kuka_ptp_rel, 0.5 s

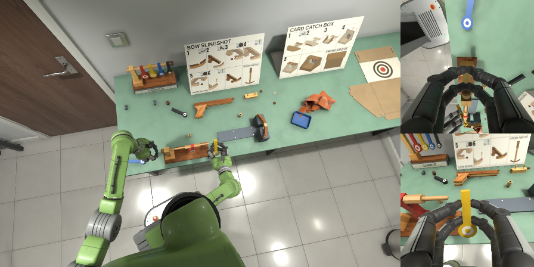R joints 85 -53 44 97 81 -85 37, 299 -431 967, 81 -22 -54, -30 -95 -6, 10, tips 18 -15 145, 18 11 146, -18 12 146, -18 -14 146. L joints -38 -4 59 53 59 -127 -111, 414 -140 1004, -8 -24 -97, 95 -30 0, 0, tips 19 6 146, 18 -7 146, -18 -8 146, -18 4 146. Torso joints 843. Base. Camera 120 -241 2052, 25 -14 -96, -47 -88 0

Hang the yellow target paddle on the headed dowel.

R: PTP_REL {A1 -0.59, A2 -1.73, A3 -0.40, A4 1.45, A5 -0.46, A6 1.34, A7 -0.59}
R: GRIP(0.0)
L: PTP_REL {A1 -0.91, A2 0.51, A3 -0.61, A4 -0.22, A5 -0.63, A6 0.84, A7 0.26}
